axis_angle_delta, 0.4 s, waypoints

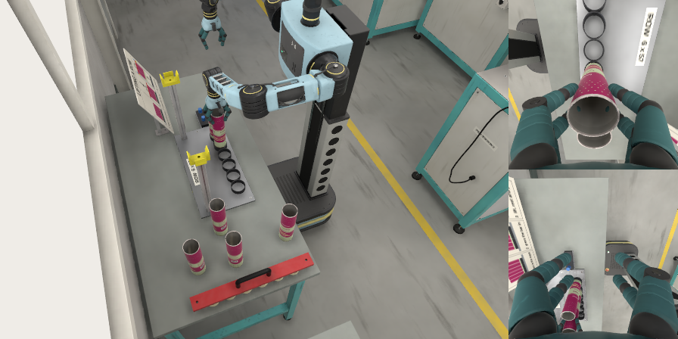R 314 -418 1071, 0 0 -100, -100 0 0, 59, tips 19 -38 131, 19 38 131, -19 38 131, -19 -38 131. L 413 -64 949, 0 0 -100, 100 1 0, 39, tips 19 28 130, 19 -28 131, -19 -27 130, -19 27 131. Base. Camera 653 1019 2079, -21 -55 -81, -94 35 0

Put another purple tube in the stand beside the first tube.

right position: 0.0 0.0 0.0; rotation: 0.93 -0.08 0.36 0.1; gripper: 6.0; thumb: 0.0 0.1 0.0; ring: 0.0 0.0 0.0
left position: 0.0 -0.1 -2.4; rotation: -0.38 0.36 -0.85 0.3; gripper: 2.5; thumb: 0.0 -0.4 -0.1; index: 0.0 0.6 -0.1; middle: 0.1 0.6 -0.1; ring: 0.1 -0.6 -0.1
base: 0.0 0.0 0.0
